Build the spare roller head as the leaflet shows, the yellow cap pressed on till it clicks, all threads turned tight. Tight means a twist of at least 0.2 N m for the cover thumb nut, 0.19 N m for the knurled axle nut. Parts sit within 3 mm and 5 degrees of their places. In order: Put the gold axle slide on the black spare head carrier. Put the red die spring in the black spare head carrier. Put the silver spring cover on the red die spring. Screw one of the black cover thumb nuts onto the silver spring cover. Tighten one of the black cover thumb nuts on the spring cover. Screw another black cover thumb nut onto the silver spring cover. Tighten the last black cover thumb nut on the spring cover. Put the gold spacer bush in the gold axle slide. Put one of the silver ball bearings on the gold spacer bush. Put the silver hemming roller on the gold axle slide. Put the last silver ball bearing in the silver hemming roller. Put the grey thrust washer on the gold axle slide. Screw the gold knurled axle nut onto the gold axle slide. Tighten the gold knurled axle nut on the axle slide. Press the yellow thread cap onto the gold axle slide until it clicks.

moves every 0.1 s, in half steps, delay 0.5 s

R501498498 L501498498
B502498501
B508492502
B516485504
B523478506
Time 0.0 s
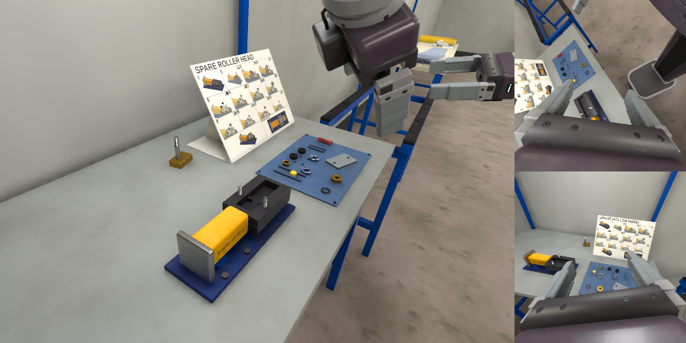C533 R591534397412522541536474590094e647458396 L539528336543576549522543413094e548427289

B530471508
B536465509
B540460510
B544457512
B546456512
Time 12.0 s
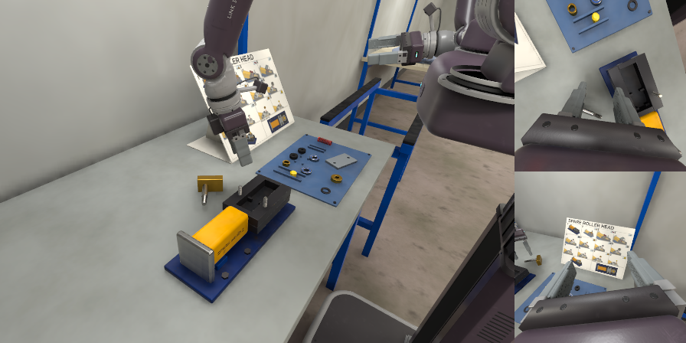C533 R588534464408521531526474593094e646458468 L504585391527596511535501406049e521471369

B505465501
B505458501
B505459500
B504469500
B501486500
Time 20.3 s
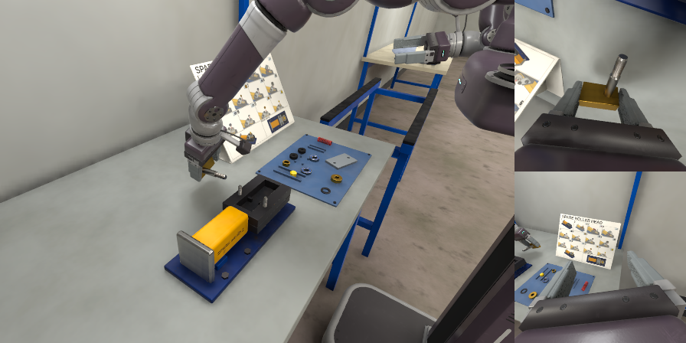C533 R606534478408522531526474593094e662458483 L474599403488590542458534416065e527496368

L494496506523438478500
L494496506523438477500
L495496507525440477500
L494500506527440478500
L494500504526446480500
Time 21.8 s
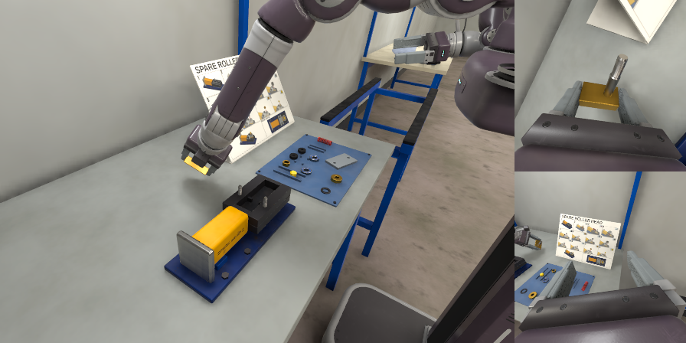C533 R606534478408522531525474593094e662458483 L468600408464576554586550487065e527498369

L502496501510484495500
L504498499511484493500
L504498499506490496500
hold
hold
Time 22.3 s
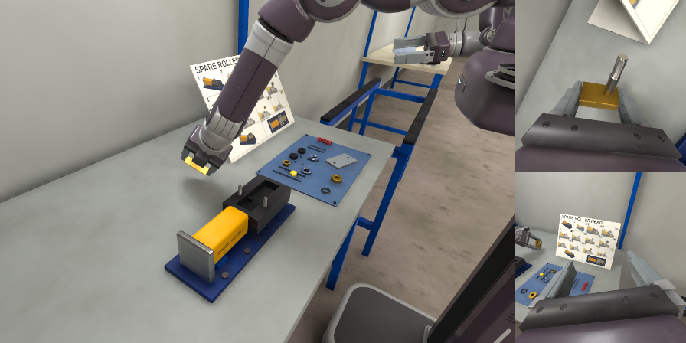C533 R606534478408522531525474593094e662458483 L468600408463576554586550489065e527498369

L503484499
L503472499
L503458499
L503446499
L504446499
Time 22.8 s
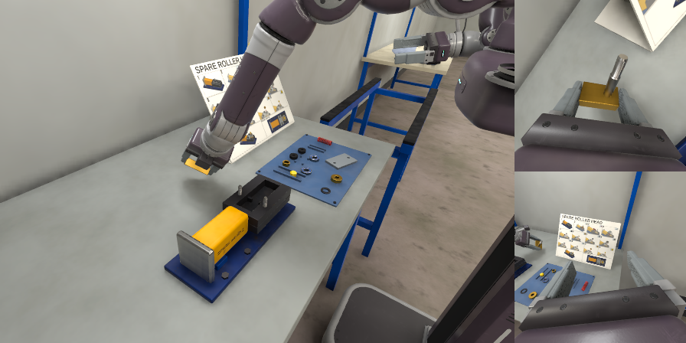C533 R606534478408522531525474593094e662458483 L468601409461575554589547500065e527499369

L504466499
hold
L503494499
hold
hold
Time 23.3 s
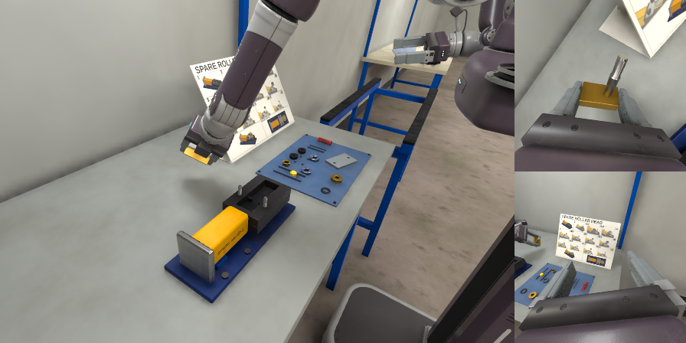C533 R606534478408522531526474593094e662458483 L468590408461575554588547500065e528488369

L503484499495510509500
L503472499490518516500
L503462499491518514500
L504460499494514511500
L502464501495510507500
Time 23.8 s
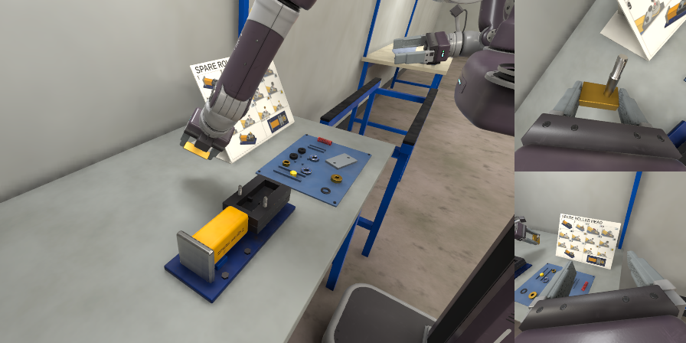C533 R606534478408522531525474593094e662458483 L468589408461575554588547500065e528487369

L503474499497506503500
L503484499499502502500
hold
hold
L503496497490498503500
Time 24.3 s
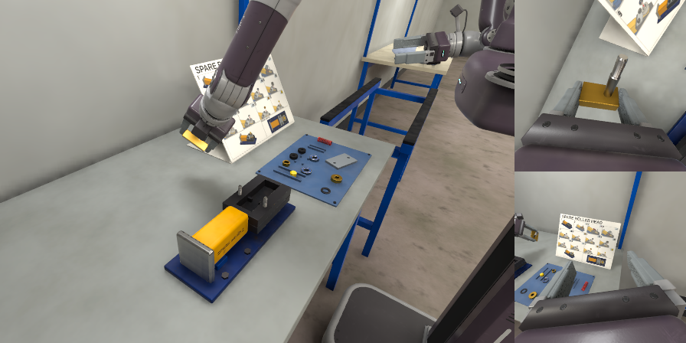C533 R606534478408522531526474593094e662458483 L468581408461574554582555483065e529480369

L502496494480498503500
L504496495475498504500
L502496494475498504500
L502496494475498504500
L502496494477498504500
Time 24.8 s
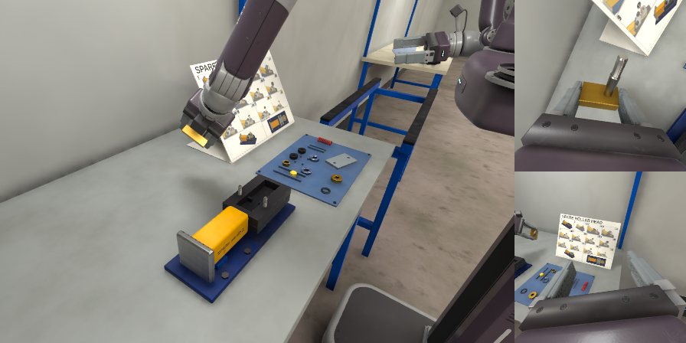C533 R606534478408522531525474593094e662458483 L468579408460575553581556482065e529479369

L502496494477498504500
L502496494475498506500
L501496496476496506500
L502496494477496504500
L504494495477498504500
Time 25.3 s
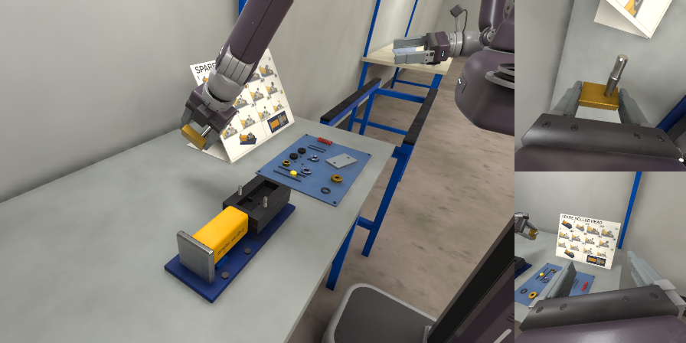C533 R606534478408522531526474593094e662458483 L468580407457584533579553470065e532475375

L504494495477498504500
L503494492477498504500
L502496494477498504500
L501496496486498503500
L503494499
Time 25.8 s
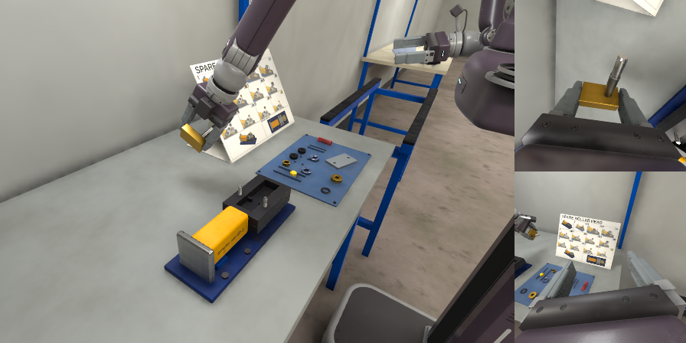C533 R606534478408522531526474593094e662458483 L468580405453587512578548460065e534475381

hold
hold
hold
hold
L502498501508488496500
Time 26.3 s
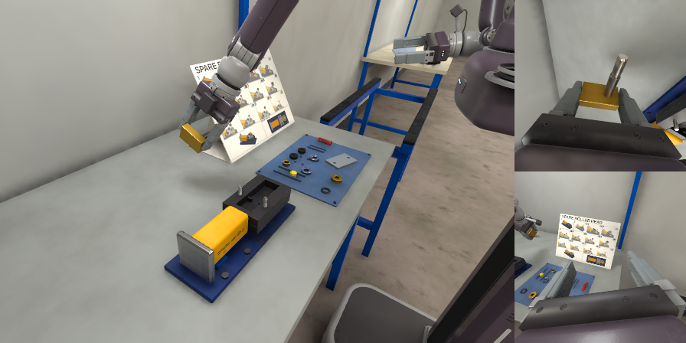C533 R606534478408522531526474593094e662458483 L468580404450586496577543454065e536476387

L504500501516478491500
L503502503519476488500
L503504503522476487500
L503506503524476487500
L503510503524478487500
L502512505524480487500
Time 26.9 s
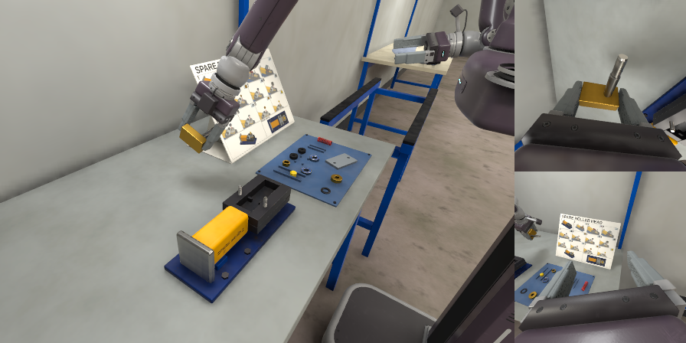C533 R606534478408522531526474593094e662458483 L468581404452588497581543461065e536476387

L502512507526480488500
L502514505528480487500
L502514505529480489500
L501516504529480491500
L501516504529482491500
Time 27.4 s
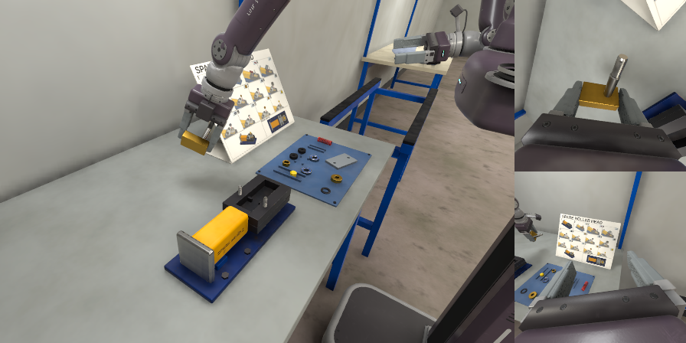C533 R606534478408522531525474593094e662458483 L468584406464593506593536489065e534479384

L501516504529482491500
L501516504528482493500
L501518504527482495500
L501520504527484497500
L501518503525484496500
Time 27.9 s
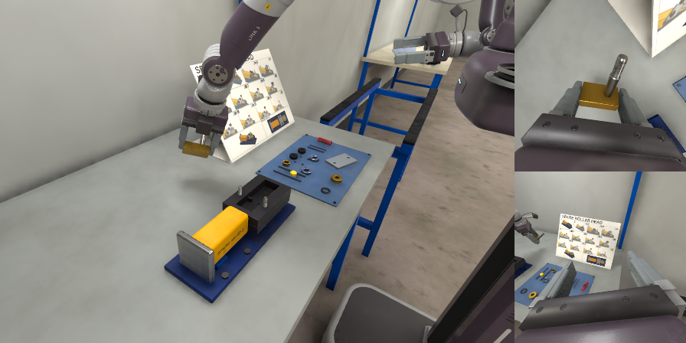C533 R606534478408522531525474593094e662458483 L468589408472593525596525516065e530485379

L501518503524482498500
L501518503523482500500
L499518502521482501500
L499516502520484503500
L499516502518484504500
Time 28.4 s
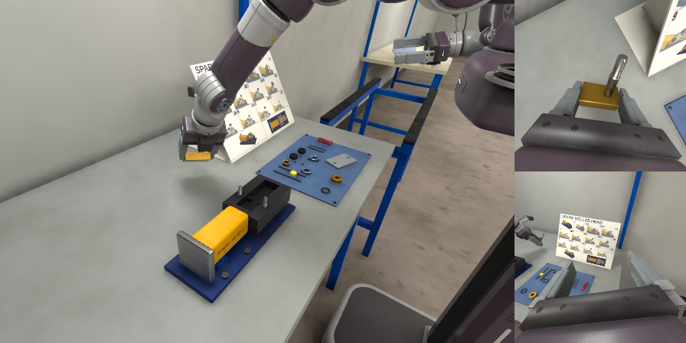C533 R606534478408522531525474593094e662458483 L467596410471584545592511538065e528495372

L502516501516484504500
L500514500515484505500
L500512500513486505500
L500512500511486506500
L499510502511488506500
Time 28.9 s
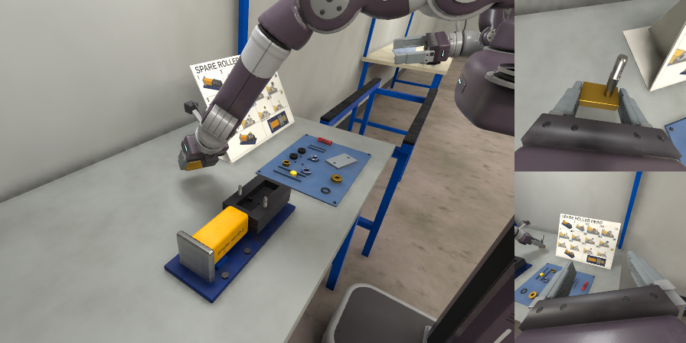C533 R606534478408522531525474593094e662458483 L466602411463575555585504553065e528502370

L502508501511488506500
L502504501508490507500
L502502501506492506500
L502500501508492507500
L502496501507494509500e499512502
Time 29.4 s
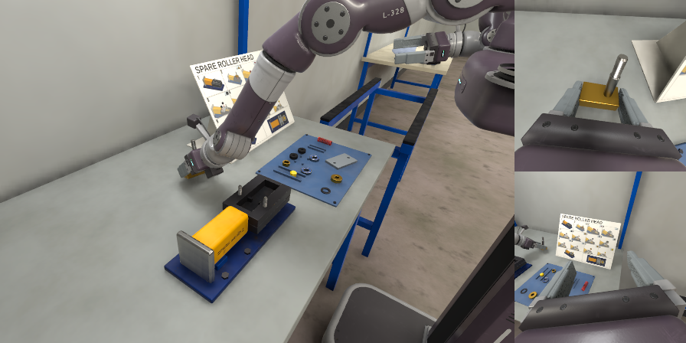C533 R606534478408522531525474593094e662458483 L464607411451566557576501565065e530509370

hold
L503496499
hold
L503496499
L503496499
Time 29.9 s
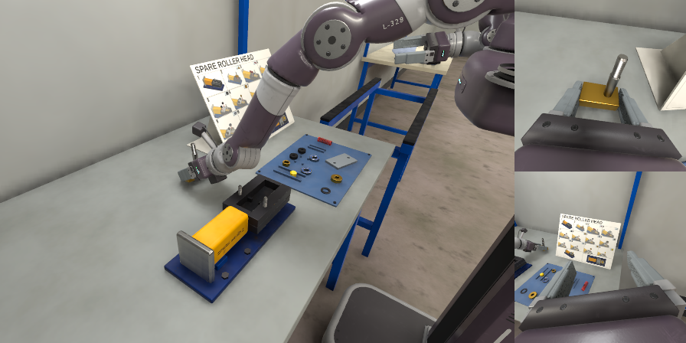C533 R606534478408522531526474593094e662458483 L464609412442558557570500572065e531515370

L503500499502500501500
L503504499
L503506499
L503506499
L503506499
L503504499
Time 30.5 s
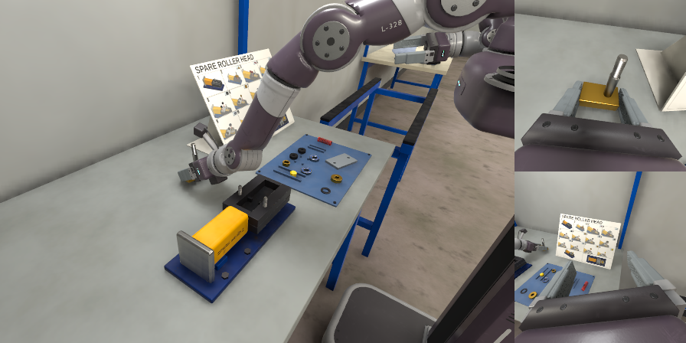C533 R606534478408522531525474593094e662458482 L463609412441557557570500572065e531515371

L503496499
hold
L502496501
hold
hold
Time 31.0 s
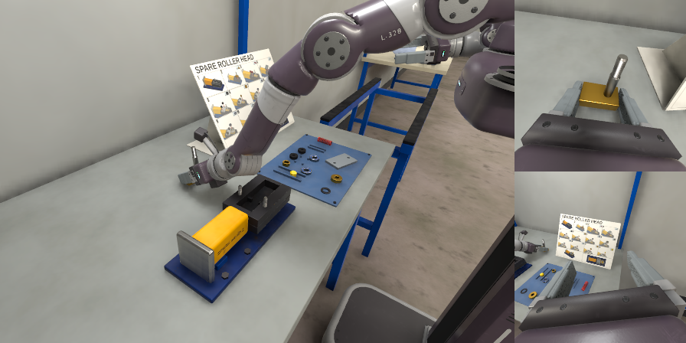C533 R606534478408522531526474593094e662458482 L463611412441556557570500572065e532518370

hold
L502498501500500500510
L502498501500500500509
L503498499
hold
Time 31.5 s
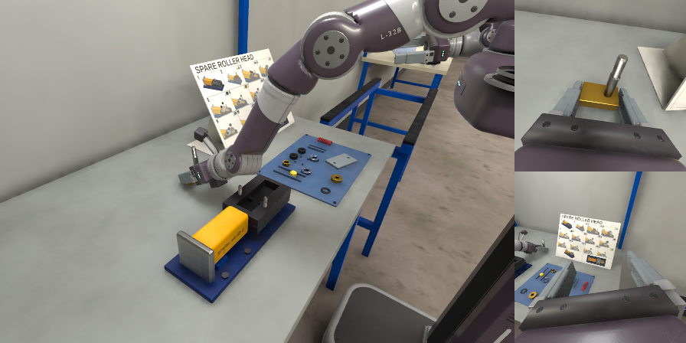C533 R606534478408522531525474593094e662458482 L464611412441557557569500572065e532518370

hold
hold
L503496499
L503486499497500497500
L502478501494500494500
L504476501493502491500
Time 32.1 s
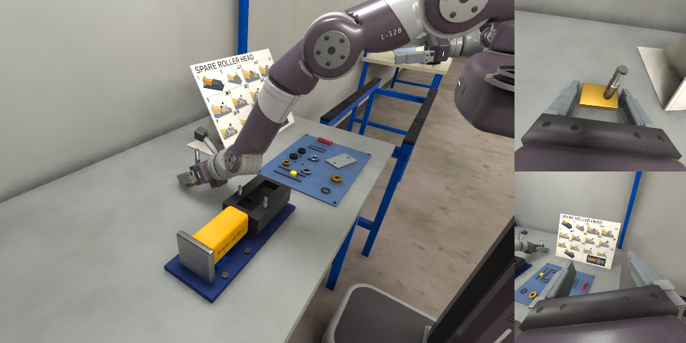C533 R606534478408522531526474593094e662458482 L464611412441557557569500572074e532518370

L508478501493502491500
L514484503492500493500
L516492504494500494500
L514496503
L510498502499500497500
hold
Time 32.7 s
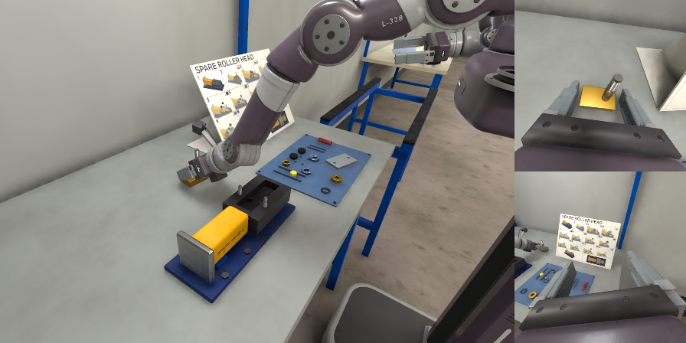C533 R606534478408522531526474593094e662458482 L464607412444561555570500572074e531512371

hold
hold
hold
L502498501499500502460
L501498503499500502460
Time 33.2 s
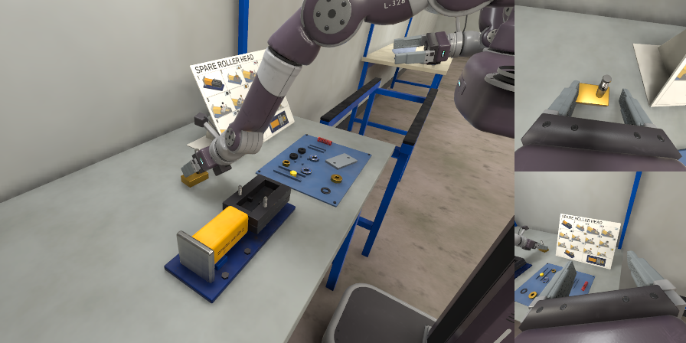C533 R606534478408522531526474593094e662458482 L467606413447567552570500572074e530507373

L499496502500500500460
L501498498500500500462
hold
L503498499
hold
hold
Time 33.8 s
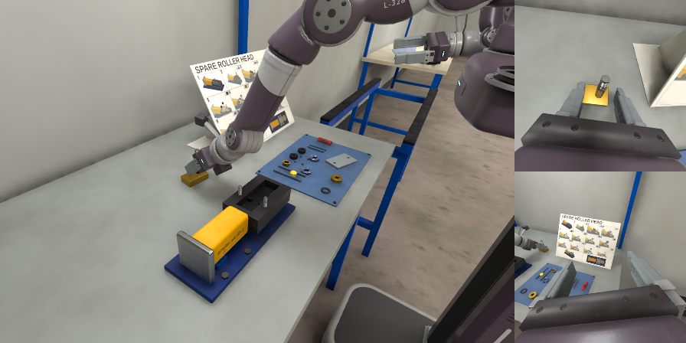C533 R606534478408522531526474593094e662458482 L467606413446567552570500572038e531507374

hold
hold
L503498497
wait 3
L503486497
L506472496
L509458493
L525450484502498501500
L551440465502496501500
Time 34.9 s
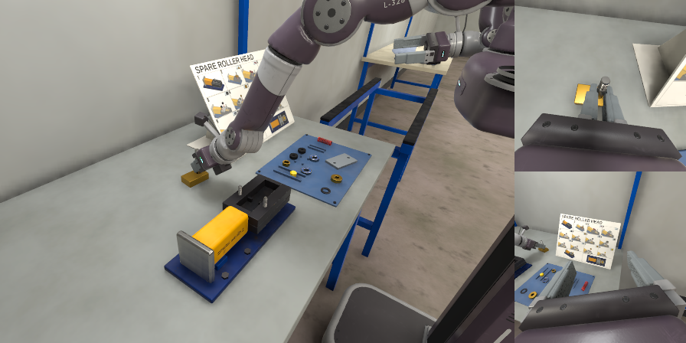C533 R606534478408522531526474593094e662458482 L467605413447567552570500572014e531507373

L576436449499494502500
L589444441499492502500
L595452439502492501500
L596462435502494501500
L596470435500494500500e526466458
